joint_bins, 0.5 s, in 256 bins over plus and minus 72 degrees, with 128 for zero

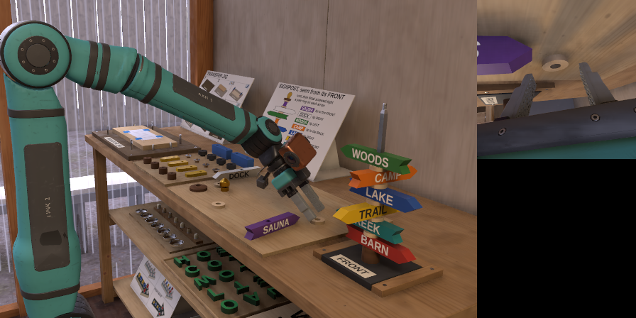R joints 9 -6 123 -48 47 84, 618 -213 858, 29 -60 -75, 90 43 0, 60. Camera -241 -982 1288, 61 75 -26, 78 -62 1

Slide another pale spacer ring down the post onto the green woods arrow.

128 129 128 127 127 129 139
